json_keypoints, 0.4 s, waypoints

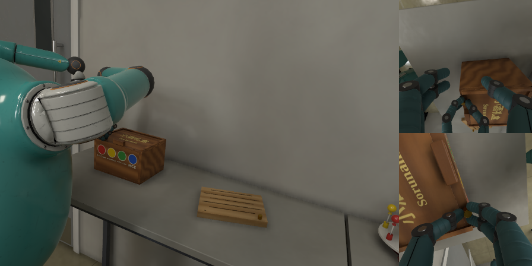R 488 115 151, -5 2 -100, -97 25 6, 2, tips 0 -11 144, 12 10 146, -12 8 146. L 501 222 175, -3 -27 -96, 99 -14 0, 50, tips 0 34 145, 12 -33 147, -12 -33 147. Base. Camera -352 -644 541, 88 37 -29, 42 -90 12
{"right": {"points": [494.3, 113.0, 271.0, 498.7, 112.1, 150.6, 477.0, 117.7, 151.8], "thumb": [0.0, -10.5, 144.2], "index": [11.5, 9.7, 146.3], "middle": [-11.5, 8.3, 146.1]}, "left": {"points": [505.4, 254.7, 290.2, 535.8, 217.2, 174.9, 466.6, 226.9, 174.7], "thumb": [0.0, 34.1, 145.2], "index": [11.5, -32.9, 146.9], "middle": [-11.5, -32.8, 146.5]}, "base": [0.0, 0.0, 0.000]}

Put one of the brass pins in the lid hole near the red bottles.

{"right": {"points": [494.4, 113.0, 269.2, 507.1, 109.9, 148.3, 468.6, 119.7, 150.6], "thumb": [0.0, -19.9, 145.9], "index": [11.5, 16.8, 146.8], "middle": [-11.5, 17.5, 146.5]}, "left": {"points": [505.4, 254.6, 290.6, 535.8, 217.1, 175.3, 466.8, 226.8, 175.0], "thumb": [0.0, 34.2, 145.2], "index": [11.5, -32.7, 146.1], "middle": [-11.5, -32.9, 146.5]}, "base": [0.2, 0.0, 0.000]}
